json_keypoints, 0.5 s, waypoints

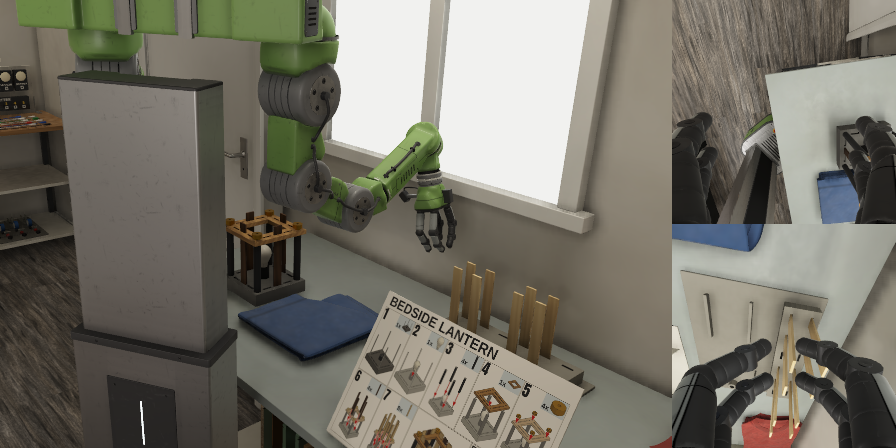R 465 -424 243, -9 -24 -97, 94 -35 0, 21, tips 18 -18 146, 18 19 146, -18 18 146, -18 -19 146. L 470 422 341, 0 -1 -100, 75 -66 0, 126, tips 18 74 147, 18 -74 147, -18 -74 147, -18 74 147. Base. Camera -1037 -604 826, 90 26 -34, 29 -95 4
{"right": {"points": [476.0, -396.2, 359.0, 445.6, -417.3, 243.0, 484.3, -431.7, 242.8], "thumb": [18.4, -18.5, 146.1], "index": [18.4, 18.8, 146.4], "middle": [-18.4, 18.3, 146.2], "ring": [-18.4, -18.6, 146.4]}, "left": {"points": [469.9, 422.7, 461.1, 524.7, 373.7, 341.3, 414.7, 470.0, 340.8], "thumb": [18.4, 74.0, 146.6], "index": [18.4, -74.1, 146.5], "middle": [-18.4, -74.1, 146.5], "ring": [-18.4, 74.1, 146.5]}, "base": [0.0, 0.0, 0.000]}

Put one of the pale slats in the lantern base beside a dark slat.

{"right": {"points": [465.6, -466.0, 342.6, 430.8, -481.3, 226.9, 465.6, -503.5, 226.8], "thumb": [18.4, -18.6, 146.1], "index": [18.4, 18.9, 146.3], "middle": [-18.4, 18.4, 146.1], "ring": [-18.4, -18.7, 146.3]}, "left": {"points": [470.1, 422.6, 460.8, 524.8, 373.7, 341.0, 414.9, 469.9, 340.7]}, "base": [0.2, 0.2, 0.000]}
